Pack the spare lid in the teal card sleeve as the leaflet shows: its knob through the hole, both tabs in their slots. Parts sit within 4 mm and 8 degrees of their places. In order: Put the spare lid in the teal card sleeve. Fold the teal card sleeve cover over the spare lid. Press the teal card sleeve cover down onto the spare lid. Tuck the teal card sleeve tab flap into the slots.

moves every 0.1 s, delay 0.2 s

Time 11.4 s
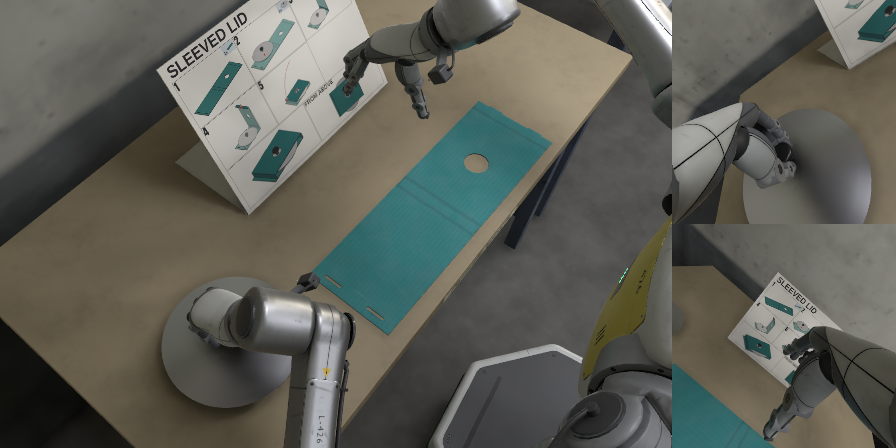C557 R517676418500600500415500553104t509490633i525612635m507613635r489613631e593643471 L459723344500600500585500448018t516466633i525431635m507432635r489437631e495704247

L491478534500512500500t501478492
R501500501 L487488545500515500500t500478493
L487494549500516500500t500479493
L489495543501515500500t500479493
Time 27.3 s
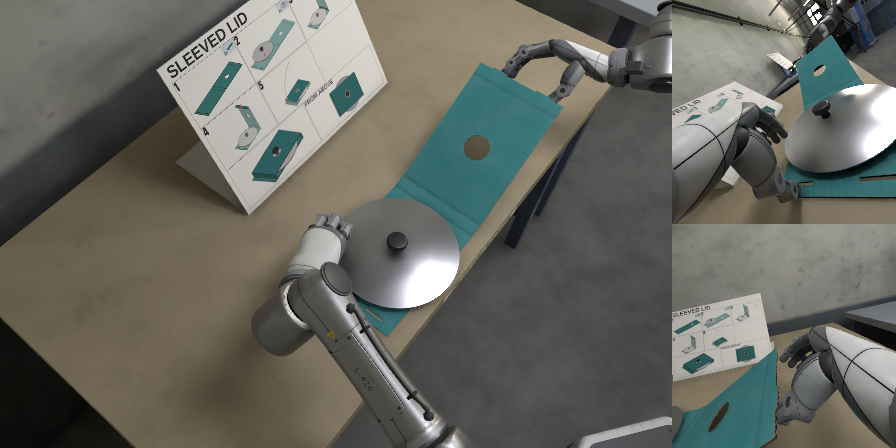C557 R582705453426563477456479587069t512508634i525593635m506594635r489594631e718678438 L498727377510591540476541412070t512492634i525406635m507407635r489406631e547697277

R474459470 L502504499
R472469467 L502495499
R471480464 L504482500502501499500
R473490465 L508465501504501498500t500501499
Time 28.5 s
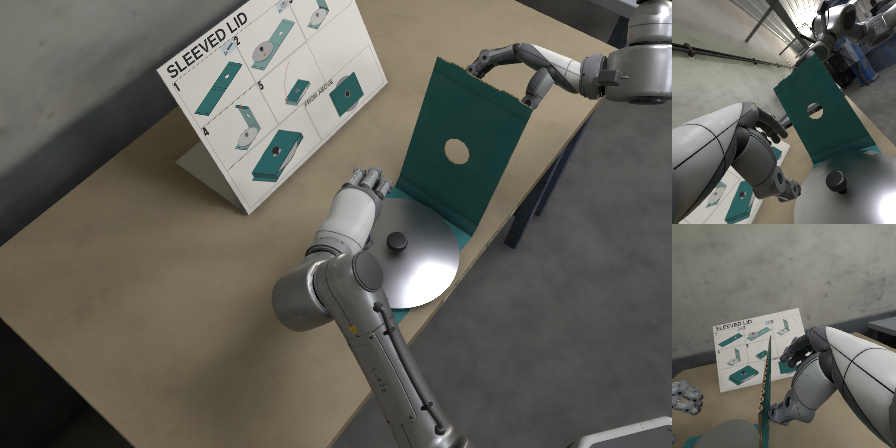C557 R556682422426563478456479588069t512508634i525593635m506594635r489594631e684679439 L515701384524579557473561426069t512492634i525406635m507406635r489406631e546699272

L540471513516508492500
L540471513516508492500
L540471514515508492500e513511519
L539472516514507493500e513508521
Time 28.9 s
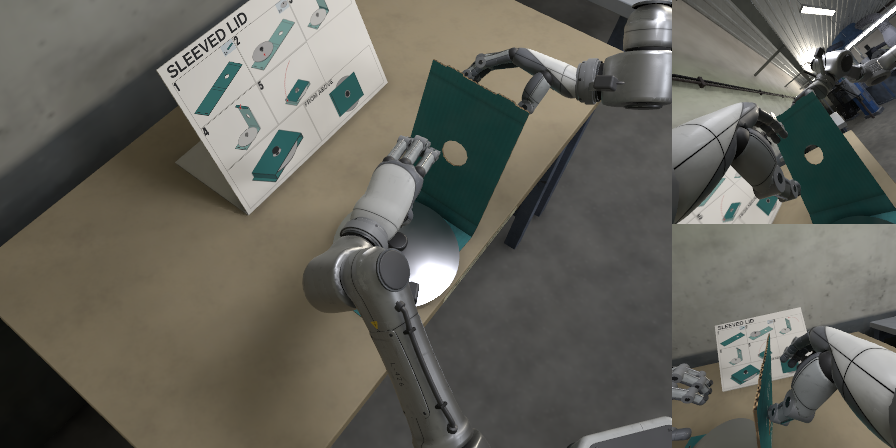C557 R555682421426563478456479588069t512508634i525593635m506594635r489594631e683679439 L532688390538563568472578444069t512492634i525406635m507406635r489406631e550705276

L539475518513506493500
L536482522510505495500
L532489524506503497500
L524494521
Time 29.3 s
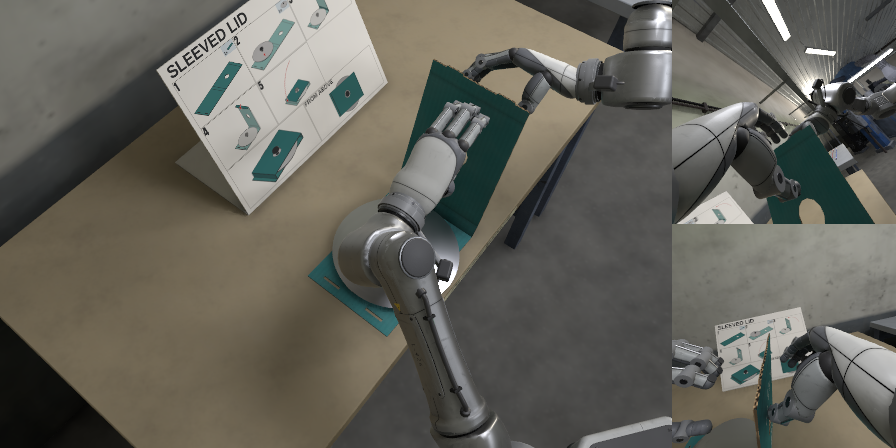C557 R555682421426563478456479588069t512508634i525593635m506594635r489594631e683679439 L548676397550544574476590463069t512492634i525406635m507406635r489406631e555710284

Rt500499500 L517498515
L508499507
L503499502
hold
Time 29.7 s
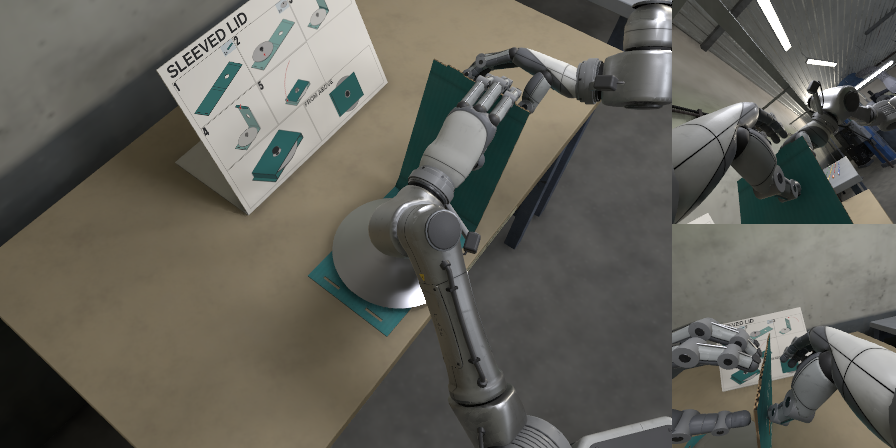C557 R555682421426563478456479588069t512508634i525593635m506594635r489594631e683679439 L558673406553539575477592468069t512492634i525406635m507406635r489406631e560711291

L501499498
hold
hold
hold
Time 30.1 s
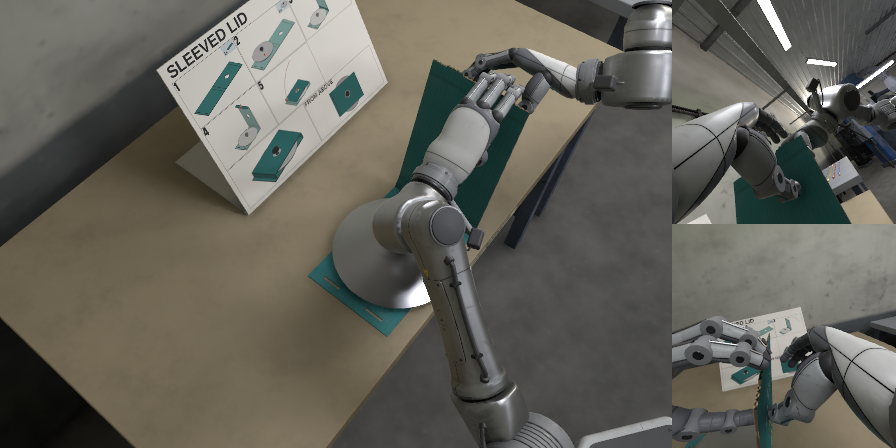C557 R555682421426563478456479588069t512508634i525593635m506594635r489594631e683679439 L559673407553539575477592468069t512492634i525406635m507406635r489406631e561711292

hold
R501499498
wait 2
R500499498
L501502498
L502507500
L502510500
L501510499
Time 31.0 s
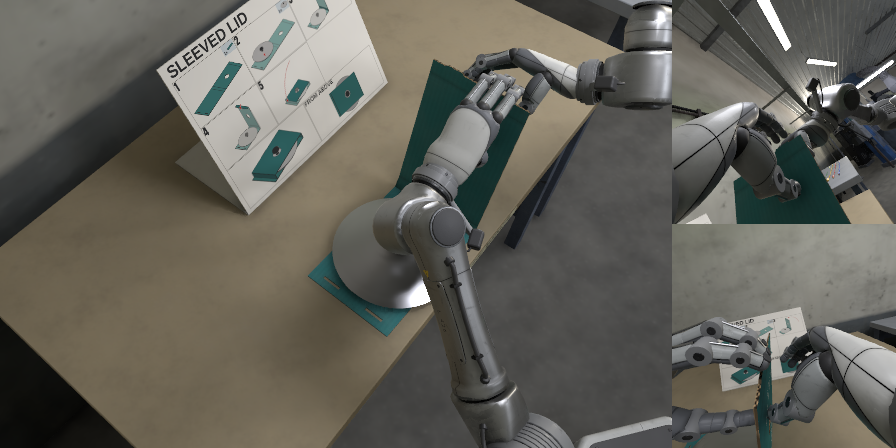C557 R555682421426563478456479588069t512508634i525593635m506594635r489594631e683679439 L559674407553539575477592468069t512492634i525406635m507406635r489406631e561711292

R501501499 L499509497
R503505502 L498510496
R505508504 L498512496m499503500
R506509506 L498515497i500505501m499505500
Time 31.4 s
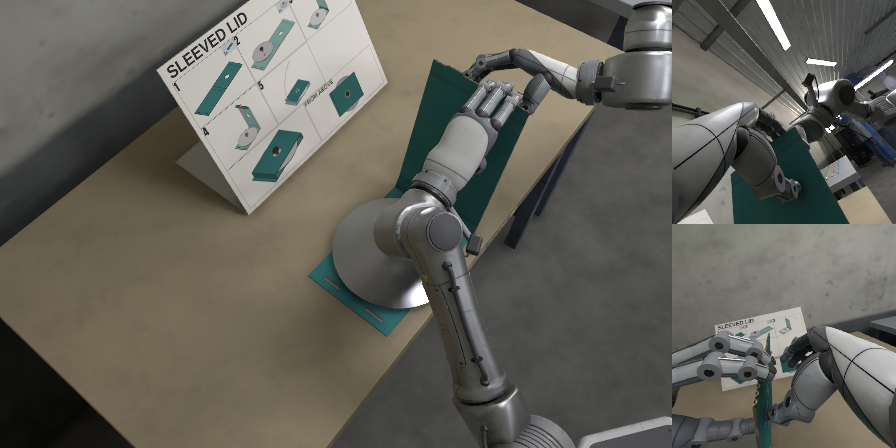C557 R555683421426563478456479588069t512508634i525593635m506594635r489594631e683679439 L559678407553539575477592468073t512492634i525403635m507403635r489404631e562713292

R505510506t500501500 L497517497i500509501m499508500r500507500
R505510506 L497519496i500513502m500511500r500510500
R504510505 L498519498500500499500i500516502m500513500r500513501e502506498
R504510506 L500517503501500498500t500492500i498509502m500502500r500504501
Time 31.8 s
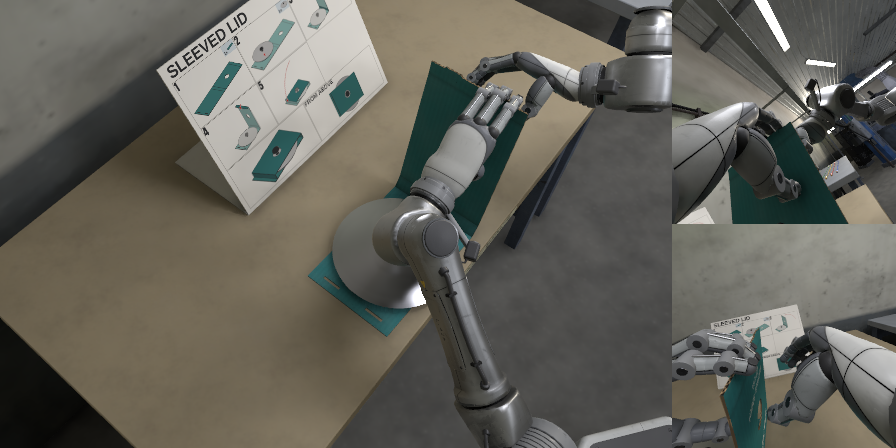C557 R558687424425563478457479588069t512508634i525593635m506594635r489594631e686681439 L559681407553539575477592469077t512492634i526397634m506401635r488397631e563715292

R503507504 L503514506503500496500t501483499i498511501m500502500r501504501
R502503502 L504511506505499495500t501479498i497514501m500502500r500504500
L502509504506499494500t501482498i497514500r500503500
L502507503506500494500t500486499i498512501m500503500
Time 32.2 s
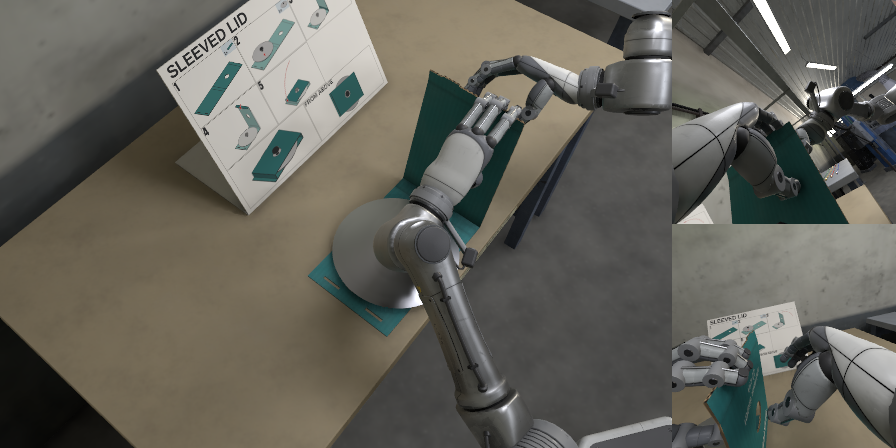C557 R559690426426563478456479588069t512508634i525593635m506594635r489594631e689682439 L560686408554535576479594472072t512489634i527399635m506403636r489398631e564717292

L502507502506500494500t499493500i498509501m500501500
L501506502506499494500t499501501i498507501m501499500r500502500
L501506501506499495500t498504500i498505500m500498499
L501507500505500496500t498507500i498503500
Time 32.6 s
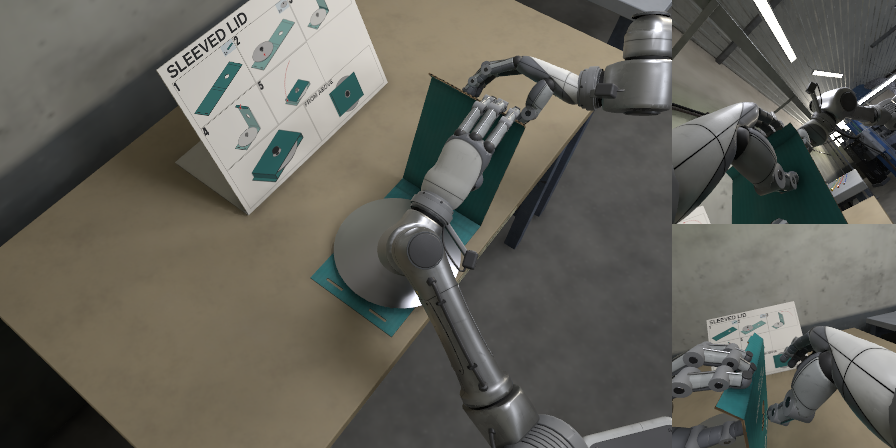C557 R559691426426563478456479588069t512508634i525593635m506594635r489594631e690682439 L561687409556526579484597479061t514479634i526401635m506404636r488399631e568720294

L501509500t498509500
L500510499t498511501i499502500m501500500r500501500
L500509498t498512501
Lt498512501m500501500r501501500
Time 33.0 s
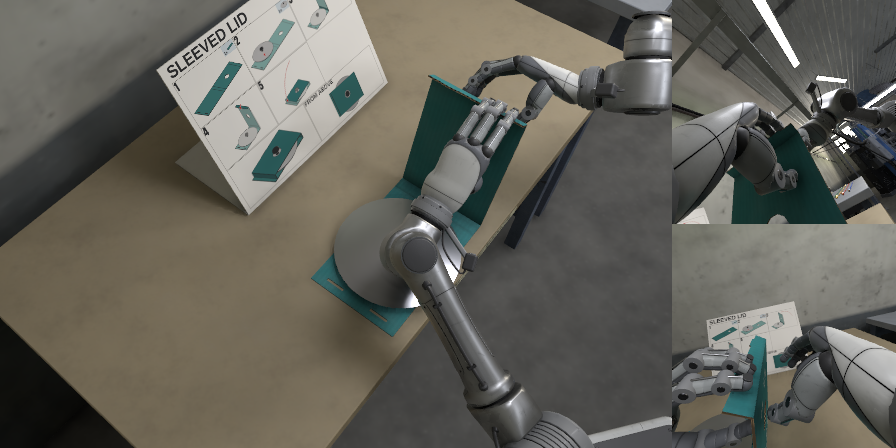C557 R559690426426563478457479588069t512508634i525593635m506594635r489594631e690682439 L561689410557521580487598483062t514478633i525399635m506400635r488399631e571722296

L500504499r501501500
hold
Lt498506501i499505501m500504500
L500504499t499504500i499506501
L499506499t499503500i499507501m500505500
L499508498t499501500i499509501
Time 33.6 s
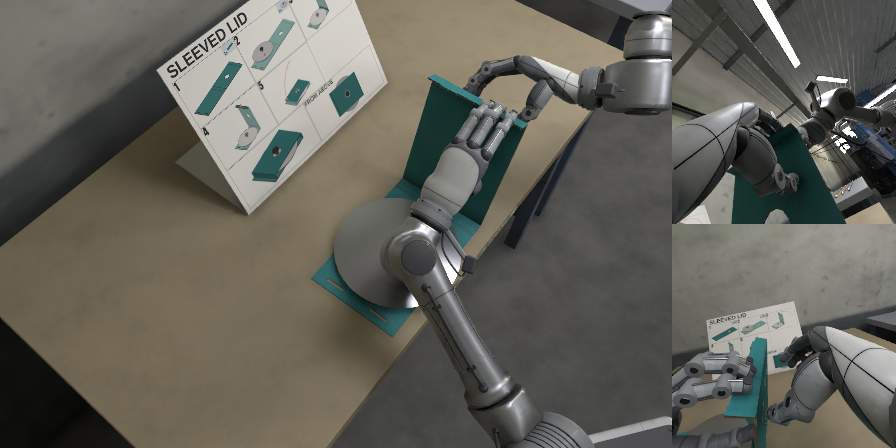C557 R559690426426563478457479588069t512508634i525593635m506594635r489594631e690682439 L561690409557521580487598483069t513482634i525397635m506397635r489396631e571723295

L499508498t499502501
L499508498t498503501i499508501
Lt498504500
hold
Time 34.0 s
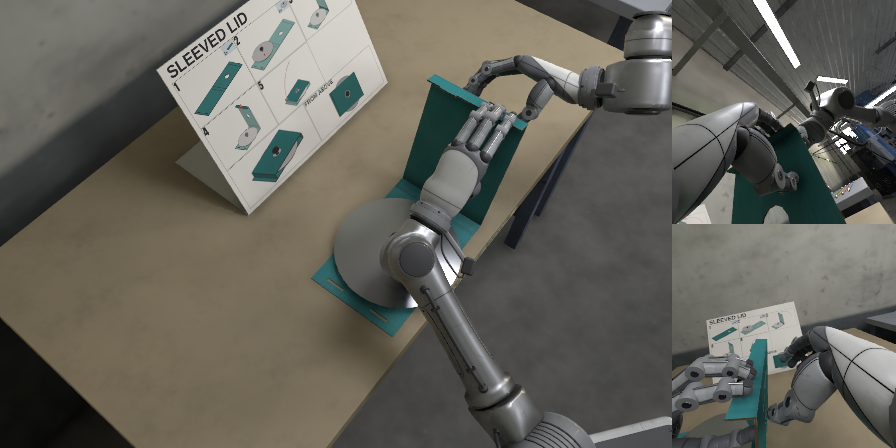C557 R560690426426563478457479588069t512508634i525593635m506594635r489594631e690682439 L561691409557520580488598484068t514480634i525397635m506396635r489396631e572723295

hold
Lt498503500i500510501m500507500
Lt499501500i500511501m500508500
Lt499501500
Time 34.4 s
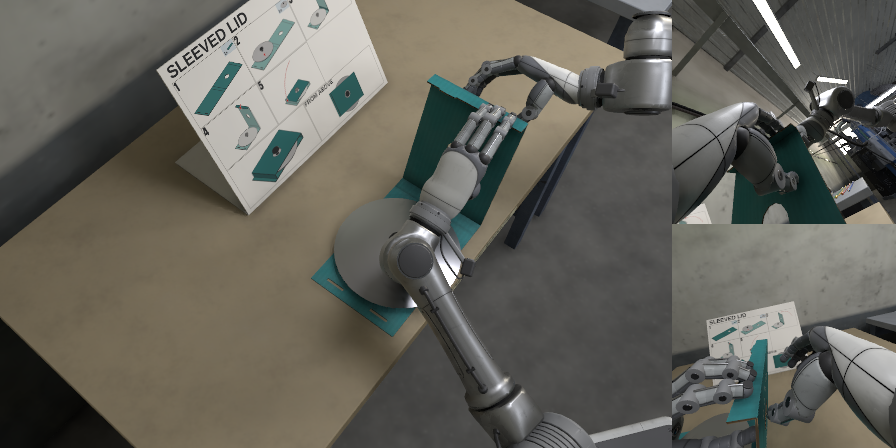C557 R560690426426563478457479588069t512508634i525593635m506594635r489594631e690682439 L561692409557520580488598484069t514481633i525396635m506395635r489396631e572724296

Lt499501500
R499499499 Lt499501501
Lt498501501
Lt498502500
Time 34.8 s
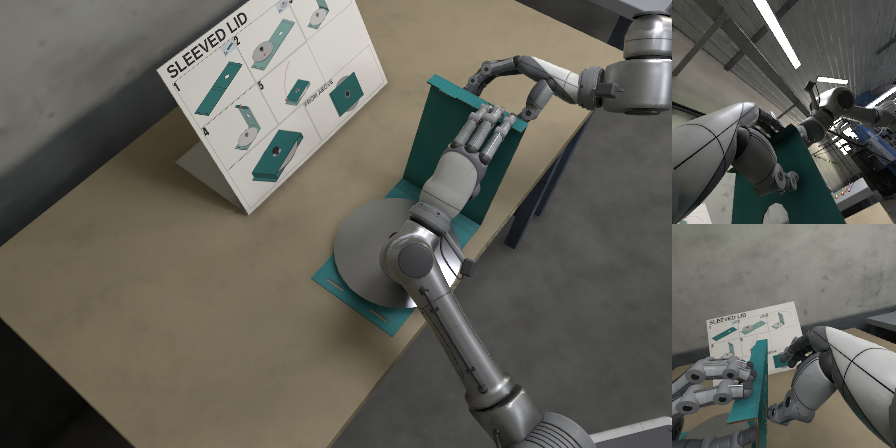C557 R559690426426563478457479588069t512508634i525593635m506594635r489594631e690682439 L561692409557520580488598484068t514480633i525396635m506396635r489396631e572724295

hold
hold
L499505498
L499506498
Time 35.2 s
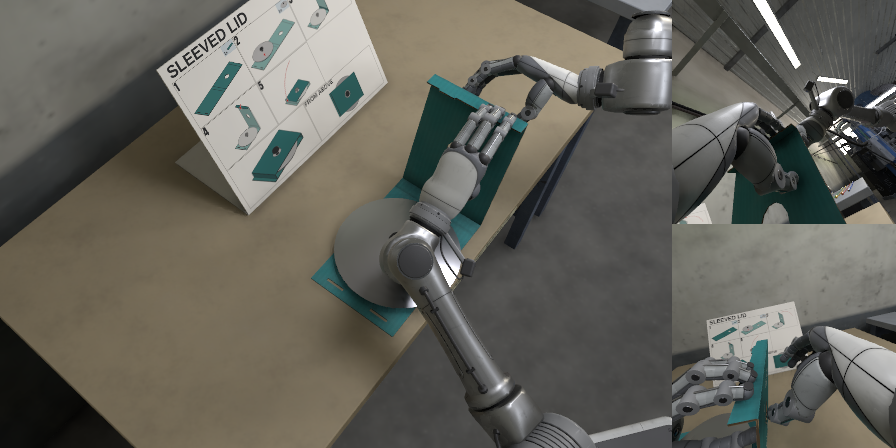C557 R559690426426563478457479588069t512508634i525593635m506594635r489594631e689682439 L561692409557520580488598484068t514480633i525396635m506396635r489396631e572724295

L500501499
R500500500 L501493501499500500500t498502501
R499502501 L501480503494499504500t499502501i499510501m500507500r500503501
R499503501 L501469504488499508500t499500500
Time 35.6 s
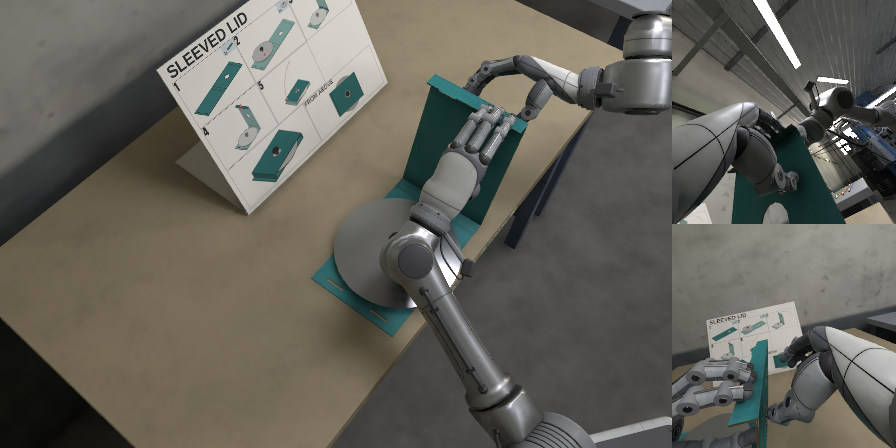C557 R559690426426563478457479588069t512508634i525593635m506594635r489594631e689682439 L561691409557520580488598484069t513482633i525397635m506397635r489397631e572724295

R497500497 L499467501485500511500t499508500i499506500m500507500r500508500e470463494
R495496492 L498471497484502512500i500504500
R494494490 L496480494487502510500t499507500i500501500m500503500
R496496493
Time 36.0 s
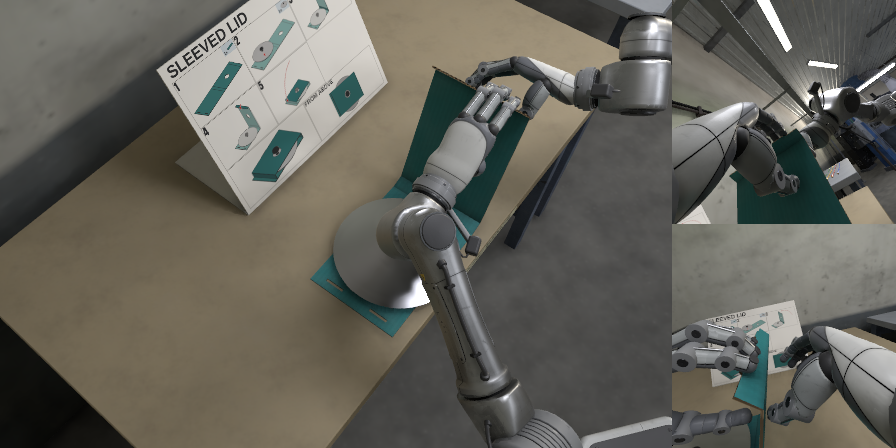C557 R558691426426563478457479588069t512508634i525593635m506594635r489594631e689683439 L560682411554540575477592468065t512487634i525406636m506405635r489403631e565715294

L499497497498500502500
hold
L501499498
hold
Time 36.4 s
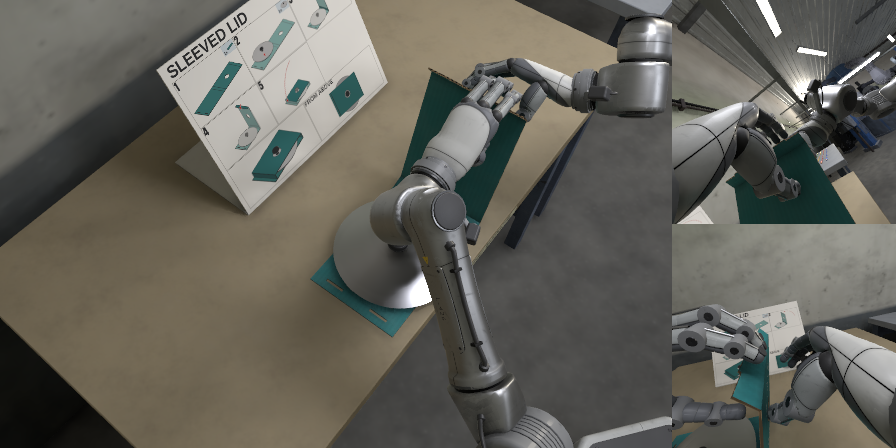C557 R557690424426563478456479588068t512509634i525593635m506594635r489594631e687683439 L559679409552550570470587460069t512491634i525407636m506406635r489406631e559706293

hold
R498497494 L498496496496501503500
R495495490t500499500 L494494494491501507500
R491494484 L489496487487502510500
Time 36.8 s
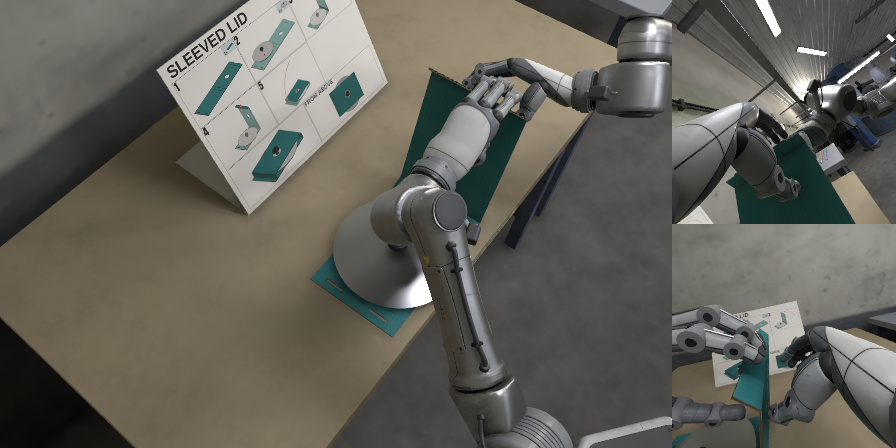C557 R557690424426563478457479588068t512509634i525593635m506594635r489594631e687683439 L559679409551550569470586460069t512492634i525407636m506406635r489406631e559706293

R488494481 L485503480485502512500
R486495480 L477509470484501513500
R486498482500499499500 L472511463484501513500
R491509488503499495500 L468510457484500512500
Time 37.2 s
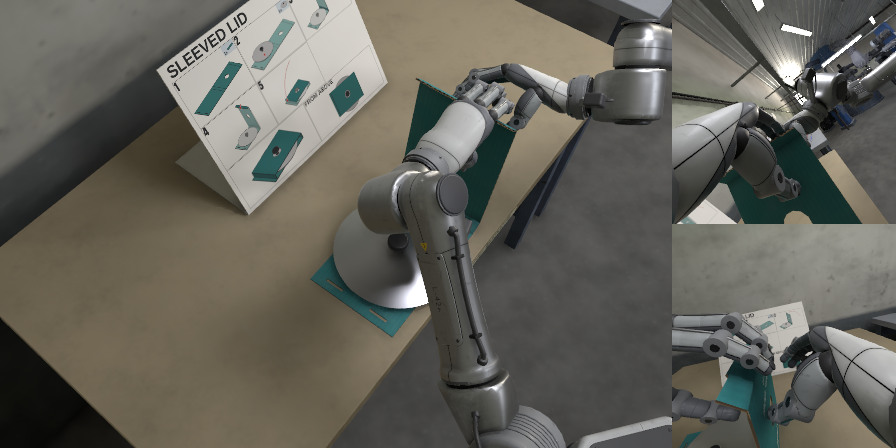C557 R553688418426563478456479588069t512508634i525593635m506594635r489594631e681683438 L554680403544569557457572446069t512492634i525407636m506407635r489406631e554697290

R496521495506498489500 L467508456486500511500e484478476
R500530500508497485500 L467513456
R499533501509497483500 L467519457499501500500
R499535500510497482500 L469527459504500496500
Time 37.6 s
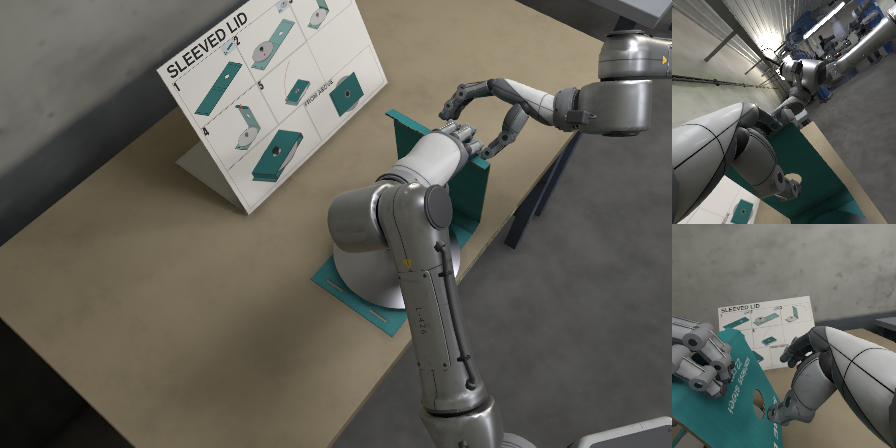C557 R550694415433571480452479585069t512508634i525593635m506594635r489594631e675683437 L540685386532585541447552433069t512492634i525406636m506406635r489406631e547689280

R498536500510497482500 L470531461507500494500
R499536500509497482500 L473536464508500494500
R499536499509497483500 L475540467507501494500
R497533497508498486500 L478544471507501494500
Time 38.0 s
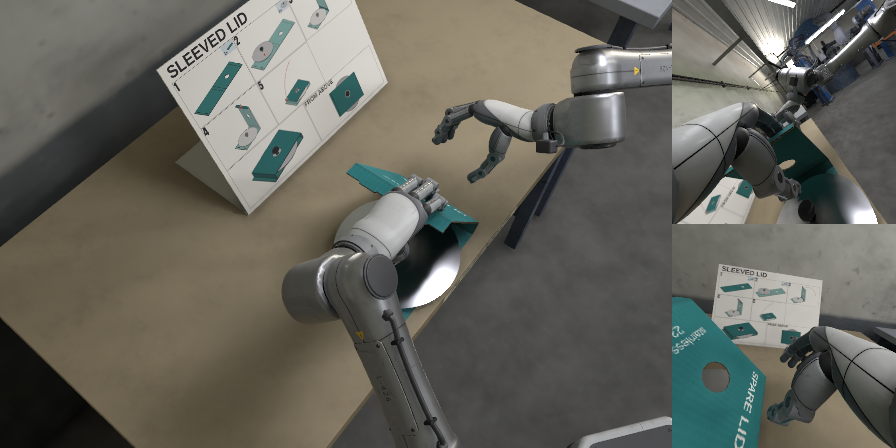C557 R550710416454588488444481580069t512508634i525593635m506594635r489594631e669681436 L528696370536581547450559437069t512492634i525406636m506406635r489406631e544696268

R495529495505498491500 L481546474507500494500
R495524493503499495500 L483546478507500494500
R496519492 L487541482507500494500
R497510494 L493530489507500494500i500501500
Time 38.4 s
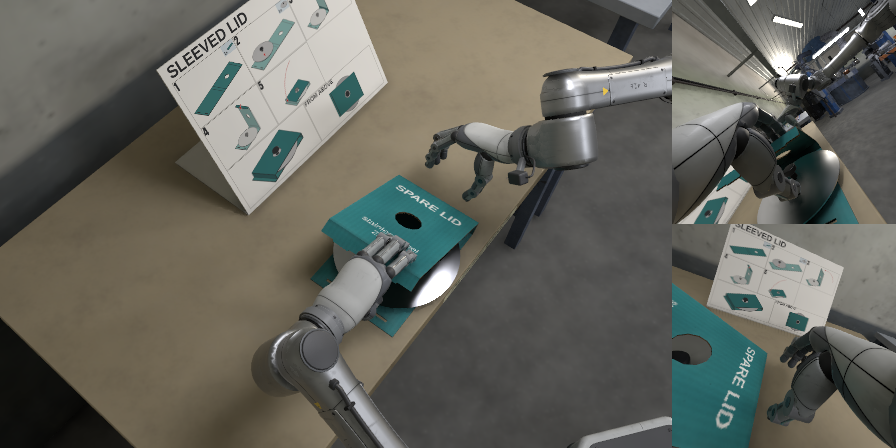C557 R549724415470595495438484577069t512508634i525593635m506594635r489594631e662682433 L519714359543572555455570444069t512492634i525406636m506406635r489406631e547707262

L498519496505500495500i501501499e502499509
R498499496 L501508499503500498500
R495499493 L502502500
R493499490
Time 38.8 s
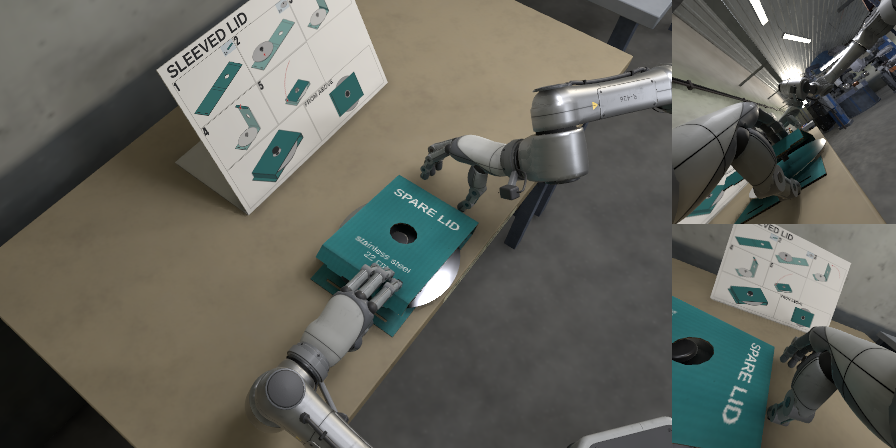C557 R547728413471595496438484577069t512508634i525593635m506594635r489594631e659685432 L516725355548563561461578451067t512490634i525407635m506406635r489406631e549711263

R493498489 Lt500501500i499502501m500502500r500502500
R493499490t500501500 L502502500499500500500t500498500i499504501m500501500r500505500
R494499491 L502503500498500501500t500493500i499506501m500502500r500506500
L502503501495500503500t500494500i500504500
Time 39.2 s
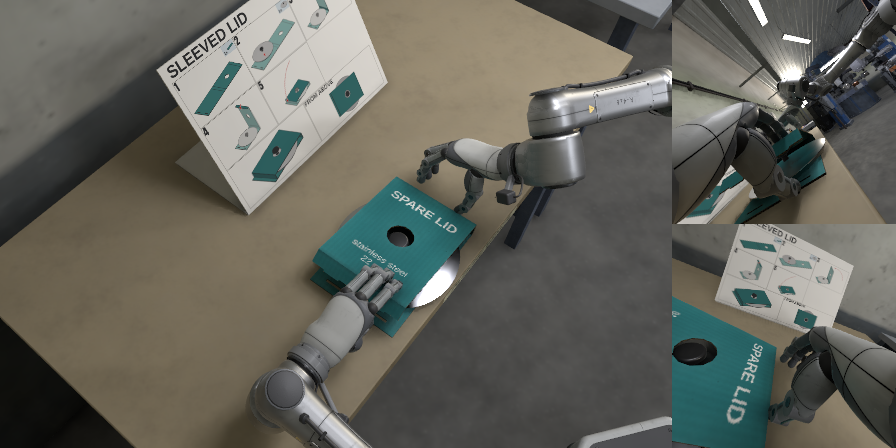C557 R545727410471596496437484576069t512508634i525593635m506594635r489594631e656685431 L516725355548563561461578451066t512490634i525408635m506407635r489407631e549711263

L503503502493500505500t500496500
L504503502492500506500t499498500
R500499498 L504503501491500507500t499499500
R501499500 L501502498489500508500t499500500
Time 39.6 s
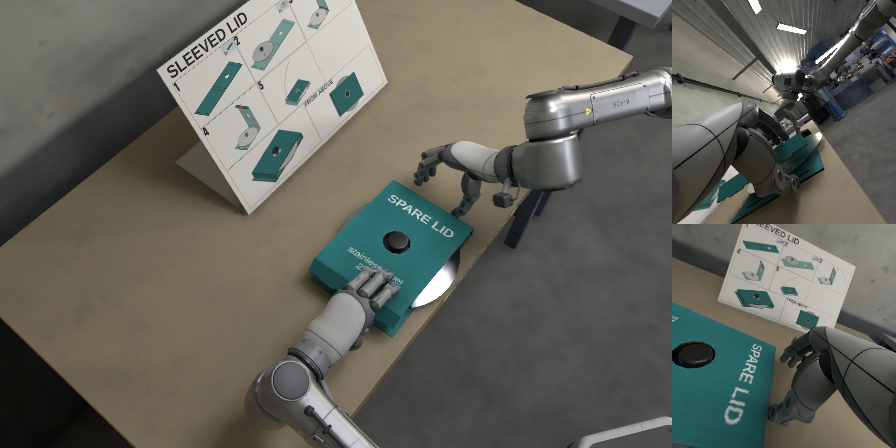C557 R544727409471596496437484576069t512508634i525593635m506594635r489594631e655685430 L516727355544570556457571445057t513484634i525413636m506409635r489412631e548710263

R502498500 L499499495487500510500t499501500
R502498501 L498495494487500511500t500497500i500506500m500506500r500503500
L498493495487500511500t500497500r500506500
L500493498489500509500t500496499i500506499m500505499r500506500
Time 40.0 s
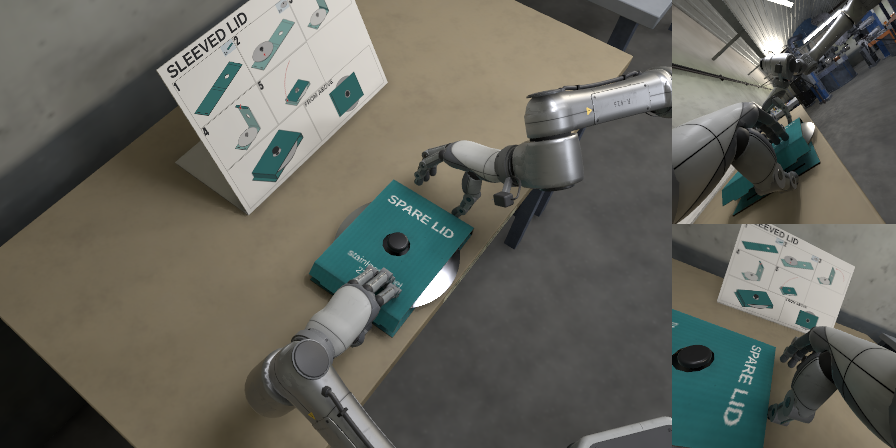C557 R544727409471596496438484577069t512508634i525593635m506594635r489594631e655685430 L515728354534583544449555435054t513481634i525412636m506409635r489412631e547708261

L502494500492500506500t500496499i500505499m500504499r500507500
L504497503499500501500t500495500i500505500m500504500r500503500
L505500505504500497500t500495500i500504500
L506502506t500494500i500505500m500504500
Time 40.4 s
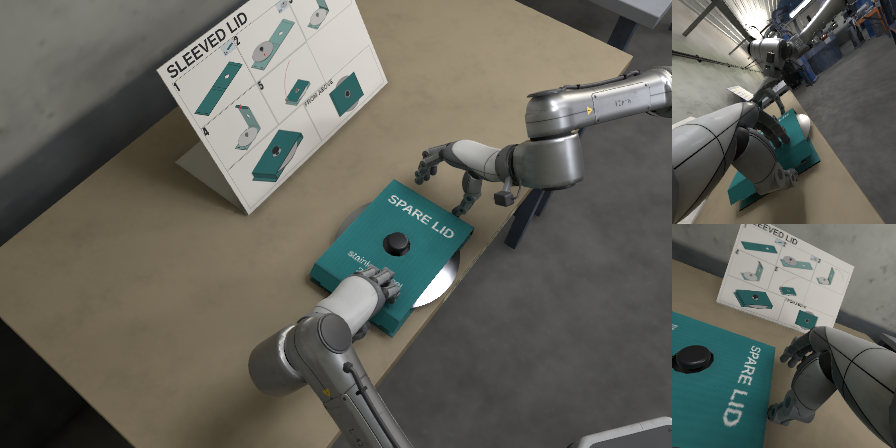C557 R545727410470595496438484577069t512508634i525593635m506594635r489594631e655684430 L514726353525591532444540428041t514476633i525420635m506416635r489421631e545703260

R500499498 L507502507t500493498i500506499m500505499
L508501507499500502500t499505500i500498500m500502500
R499499497 L508500507496500504500t499505501i500495501
L506500505t499503501
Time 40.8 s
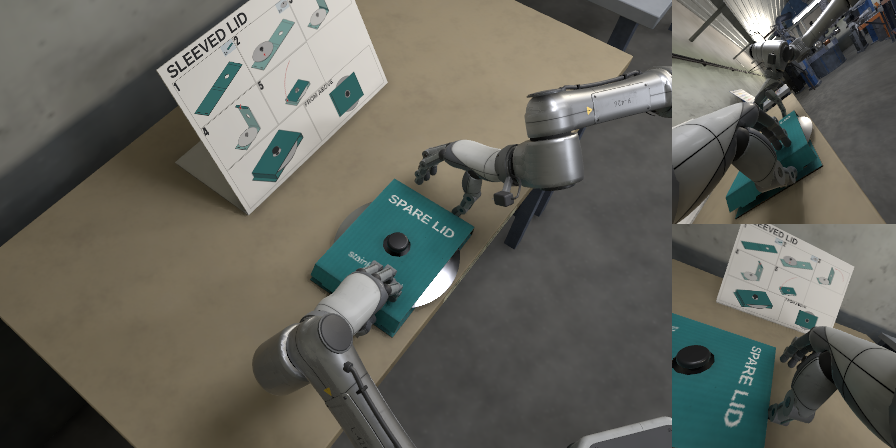C557 R545727410471596496438484577069t512508634i525593635m506594635r489594631e655684430 L516727356528589535445545430034t514475634i525427634m506422634r489421631e546705261

Rt500499500
L501500500500500500500t501496500
L501499500t501494500
Lt501493499
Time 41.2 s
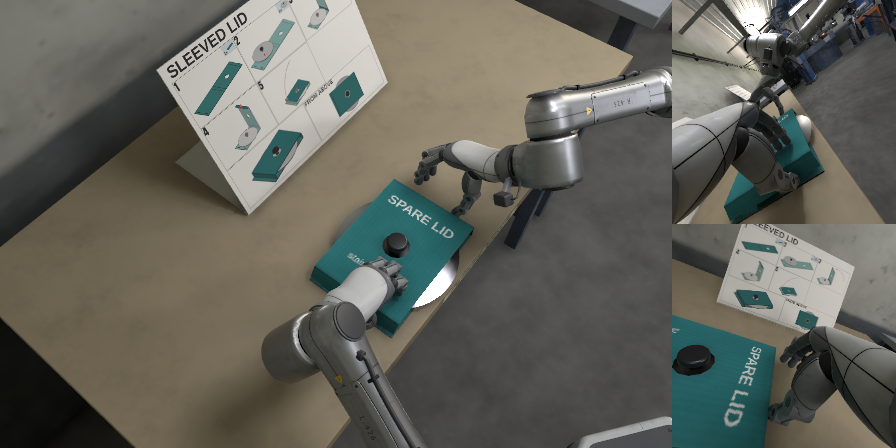C557 R544727409471596496438484577069t512508634i525593635m506594635r489594631e655684430 L518728357525592532443540428045t513483635i525421636m506421635r489421631e546705262

L503498502499500501500t501492499
R500499497 L504497503498500502500t502491499
L505497504497500502500
R499499497 L505498504498500502500t502490499
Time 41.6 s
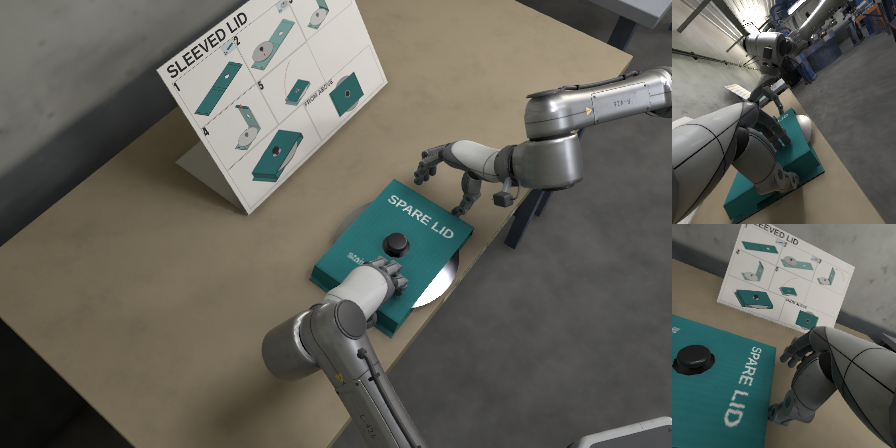C557 R544727409471596496438484576069t512508634i525593635m506594635r489594631e655684430 L518728358524592530443539427044t513482635i525421636m506421635r489421631e546704262

L505499504t501492499i500502500r500501500
R499499496 L505500504499501501500t501490498i500504499m500500501r500505500
Lt501488498i500505499m500501500r500506500
Lt501487498
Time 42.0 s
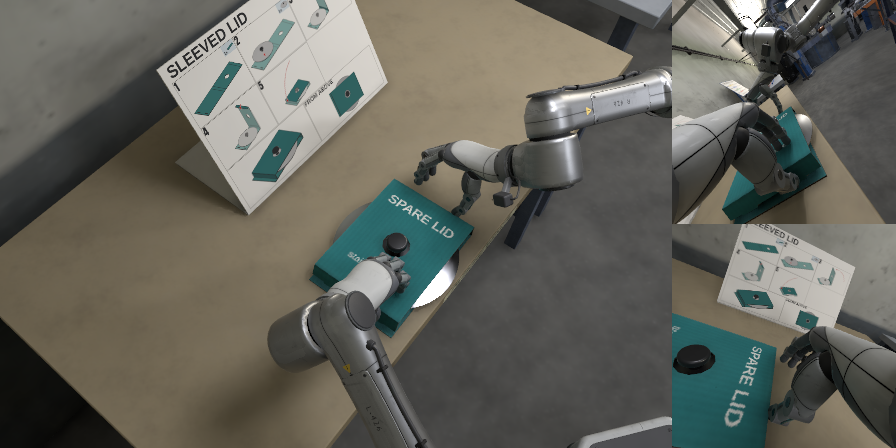C557 R544727409471596496437484576069t512508634i525593635m506594635r489594631e655684430 L519727359522594528442535426045t513484635i525422636m506422634r489421631e545704263

Lt501486499
Lt501486499
Lt501486499
R498499496 L504499503501500500500t501486499
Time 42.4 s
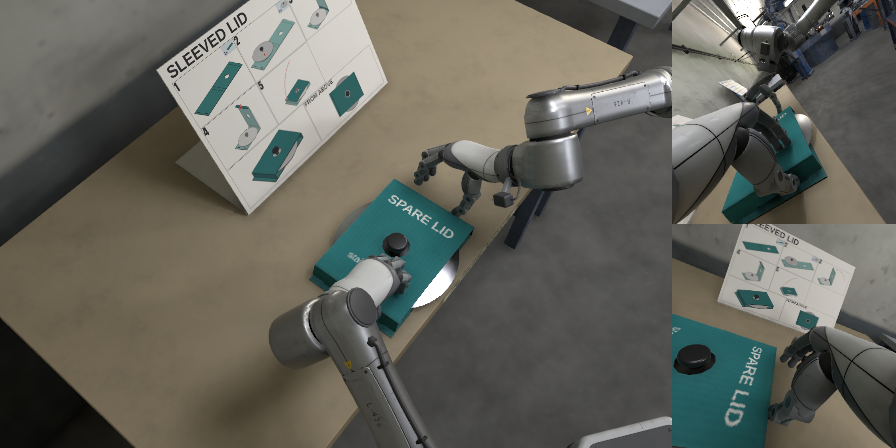C557 R544727409471596496437484576069t512508634i525593635m506594635r489594631e655684430 L519728359522594527442534426045t513485634i525424635m506423634r489427631e545703263

R498499495 L505500504502500499500
R498499494 L505501504t502486498
R497499494 L505502504t502485498
L504503504t502485498
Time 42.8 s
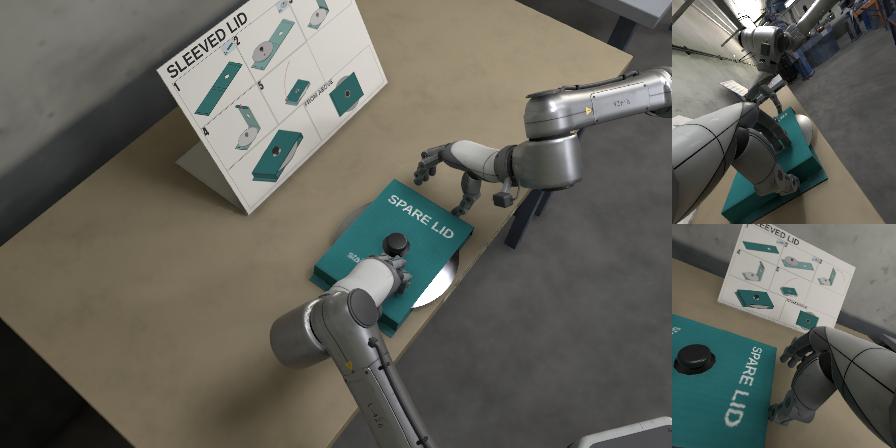C557 R544727409471596496437484576069t512508634i525593635m506594635r489594631e655684430 L519728360522593528442536426045t513486635i525427635m506423634r489427631e546704263

R496499493 L504504503502500499500t502484498
L504505503503500498500t502484499
R496499492 L505505504504501497500t502484499
R496499492 L506504505t502484499e502501505
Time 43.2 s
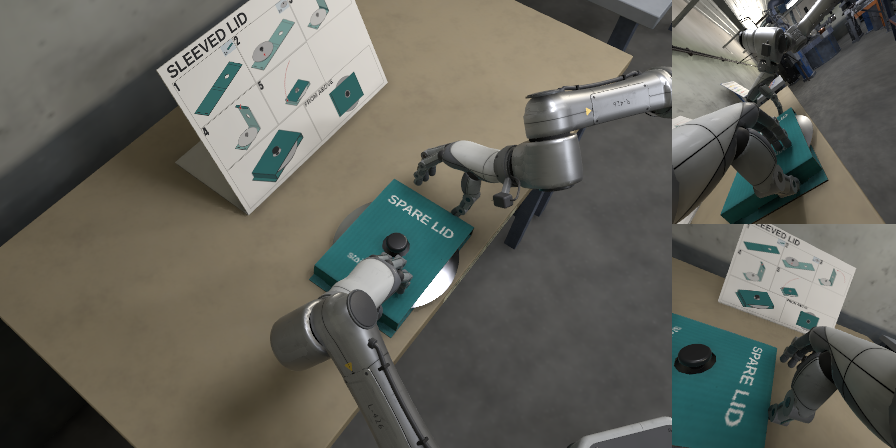C557 R544727409471596497437484576069t512508634i525593635m506594635r489594631e654684430 L520728360523593529443537427046t512487634i525428634m506423634r489427631e546704263

R495499492e492506495 L507504506502501498500t502483499
R495499492 L507504506t502483498
L507504507t502482499
Lt502481499
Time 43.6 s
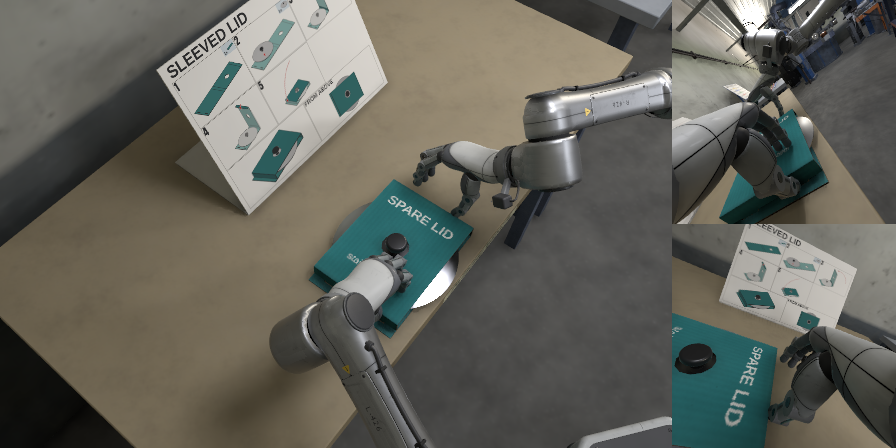C557 R544727409472596497436484575069t512508634i525593635m506594635r489594631e654685430 L520728360524592531443539427048t512490634i525427635m506423634r489427631e546704263

Lt502480499
R500500499500500500500 L500500499500500500500t503479499
Lt503479499
Lt502481499
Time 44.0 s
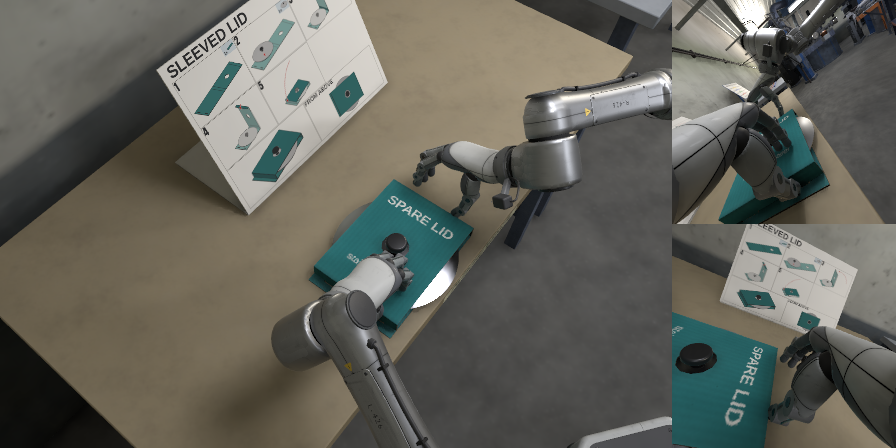C557 R544727409472596497436484575069t512508634i525593635m506594635r489594631e654685429 L520728361524592530443538427050t512491634i525427635m506423634r489427631e546704263

Lt502485499
Lt502485499
Lt502485499
R498499494499502501500 L507500505501501500500t502485499
R495499490498504502500 L511502510t502485498
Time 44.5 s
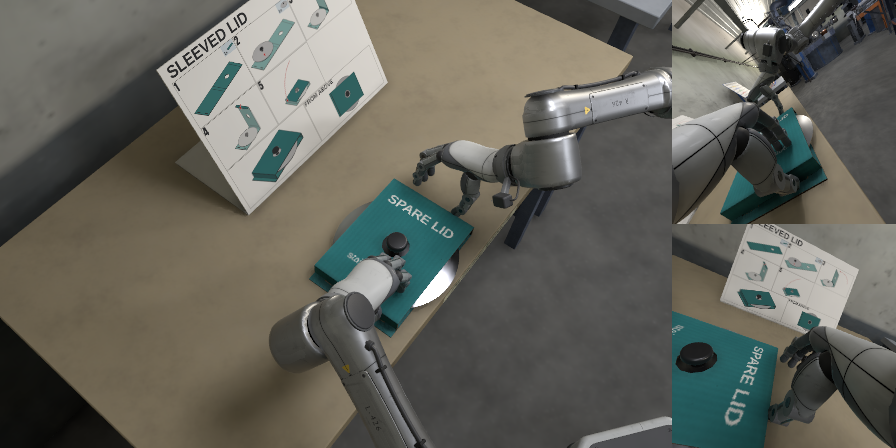C557 R544727409472596497435484575069t512508634i525593635m506594635r489594631e654685430 L519728360523593530444538427045t513486634i525426635m506423634r489427631e546704263

R494499489 L511503511500502501500t502484498
R494499489498502502500 L509505509499502501500t502480498
R495499491498502502500 L507505507499501500500t503475499
Lt503475499
